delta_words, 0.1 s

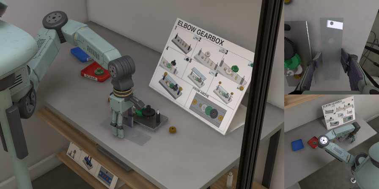R -79 963 1238, 0 100 0, -61 0 -79, 55. Base. Camera 981, -1 55 83, 100 2 0

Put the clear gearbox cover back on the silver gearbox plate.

R up 19 close 9 B500500500
